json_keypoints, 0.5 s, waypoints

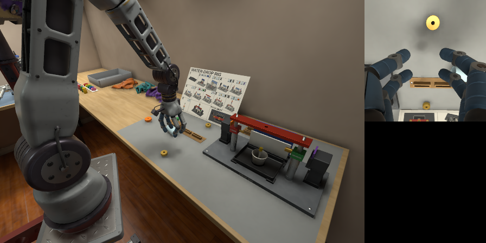R 660 190 881, 1 0 -100, -42 91 -1, 43, tips 19 -30 146, 18 30 146, -18 30 146, -18 -30 146. Base. Camera 489 -401 1291, 30 80 -52, 92 -38 -6
{"arm": {"points": [658.5, 189.9, 1000.9, 673.1, 161.0, 881.1, 646.7, 218.6, 880.7], "thumb": [18.6, -29.6, 146.2], "index": [18.4, 29.7, 146.3], "middle": [-18.4, 29.8, 146.2], "ring": [-18.4, -29.8, 146.1]}, "base": [0.0, 0.0, 0.000]}

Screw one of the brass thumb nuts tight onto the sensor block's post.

{"arm": {"points": [617.8, 194.1, 929.6, 637.3, 169.0, 809.6, 599.4, 220.4, 809.6], "thumb": [18.5, -29.9, 146.3], "index": [18.4, 30.1, 146.3], "middle": [-18.4, 29.6, 146.1], "ring": [-18.4, -30.1, 146.1]}}
